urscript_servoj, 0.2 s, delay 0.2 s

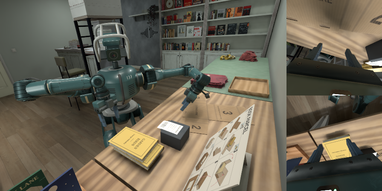R joints 118 43 -94 129 -72 83 53, 337 -107 148, 14 9 -99, -54 84 0, 75. L joints 111 90 -106 114 -58 101 -102, 285 356 83, -31 -39 -86, 77 -64 1, 75. Torso joints 263. Base. Camera 970 -123 546, -87 27 -42, 33 94 -8
servoj([2.0631, 0.7429, -1.6485, 2.2466, -1.2604, 1.4434, 0.9181]) # right
rq_move(81) # right
servoj([1.9323, 1.5754, -1.8476, 1.9847, -1.0198, 1.7711, -1.7846]) # left
rq_move(81) # left
set_torso([0.263])
set_base([0.000, 0.000, 0.0000])

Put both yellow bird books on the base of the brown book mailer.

servoj([2.0447, 0.7432, -1.6620, 2.2610, -1.2890, 1.4272, 0.9295]) # right
servoj([1.9165, 1.2633, -1.7919, 1.9003, -0.9909, 1.6625, -1.6645]) # left
set_base([0.000, 0.000, 0.0001])
